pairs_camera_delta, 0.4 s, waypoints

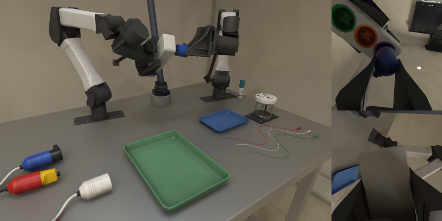R -49 -173 785, 69 11 72, -10 -96 25, 62. L 68 -196 682, -93 1 -37, 35 26 -90, 35. Camera 386, 0 -90 -43

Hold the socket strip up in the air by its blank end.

R: position x=+0 y=-2 z=+2 rotation rx=+0.3 ry=-0.5 rz=-0.1 grip=-10 | L: position x=-7 y=-2 z=+2 rotation rx=+0.0 ry=+0.4 rz=+0.6 grip=-10
